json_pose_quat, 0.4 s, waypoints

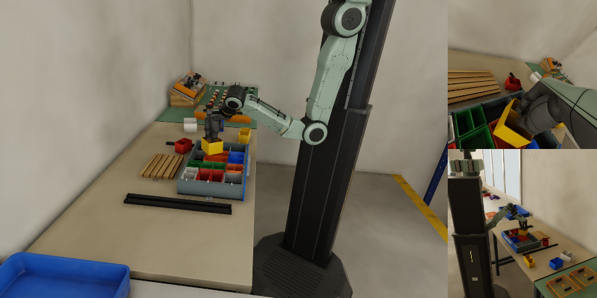R 276 -392 152, -2 -7 -100, -46 -89 7, 0, tips 19 49 148, 30 65 150, 8 66 150, -14 52 68. Base. Camera 1176 304 653, -74 -52 -43, -59 81 4
{"arm": {"position": [0.276, -0.392, 0.152], "rotation": [0.034, 0.972, -0.234, 0.001], "gripper": 0.000, "thumb": [0.019, 0.049, 0.148], "index": [0.030, 0.065, 0.150], "middle": [0.008, 0.066, 0.150], "ring": [-0.014, 0.052, 0.068]}, "base": [0.000, 0.000, 0.000]}

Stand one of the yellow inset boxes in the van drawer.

{"arm": {"position": [0.150, -0.366, 0.146], "rotation": [0.035, 0.882, -0.469, -0.015], "thumb": [0.021, 0.064, 0.143], "index": [0.029, 0.057, 0.147], "middle": [0.008, 0.060, 0.147]}}
